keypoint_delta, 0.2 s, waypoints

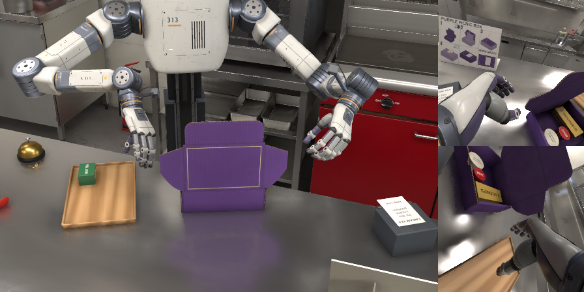R -231 799 1268, -26 93 -26, 69 -1 -72, 92, tips 15 -6 125, 21 100 126, 4 100 126, -13 100 121, -28 100 105. L 247 709 1182, -72 69 -5, -7 0 100, 40, tips 15 -19 124, 21 -74 125, 3 -74 125, -12 -75 122, -27 -77 110. Camera 921, 0 52 86, 100 -1 0

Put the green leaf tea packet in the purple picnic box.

R437521509499492532439494500i500500499m500500500r500500500l500499500 L500500498500499508499500499t500500500i500500500l500500500
